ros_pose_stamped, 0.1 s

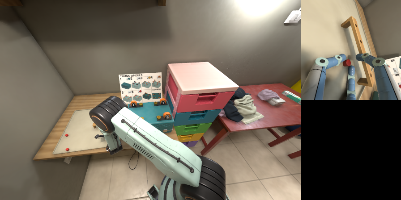R 587 175 25, 90 -4 -43, 18 -87 45, 30, tips 0 -23 147, 20 11 147, -19 13 146. Base. Camera 37 160 757, 58 -44 -69, -60 -80 0
pose: {position: {x: 0.5869, y: 0.1751, z: 0.0250}, orientation: {x: 0.821, y: 0.203, z: 0.513, w: 0.149}}
gripper: {position: 0.0296}
thumb: {thumb_x: 0.0000, thumb_y: -0.0227, thumb_z: 0.1465}
index: {index_x: 0.0202, index_y: 0.0115, index_z: 0.1467}
middle: {middle_x: -0.0186, middle_y: 0.0127, middle_z: 0.1462}
base: {forward: 0.0000, left: 0.0000, turn_left: 0.000}

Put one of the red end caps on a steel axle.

pose: {position: {x: 0.5870, y: 0.1749, z: 0.0238}, orientation: {x: 0.821, y: 0.203, z: 0.512, w: 0.148}}
gripper: {position: 0.0132}
thumb: {thumb_x: 0.0000, thumb_y: -0.0162, thumb_z: 0.1460}
index: {index_x: 0.0132, index_y: 0.0080, index_z: 0.1457}
middle: {middle_x: -0.0131, middle_y: 0.0072, middle_z: 0.1457}
base: {forward: 0.0001, left: 0.0001, turn_left: 0.000}
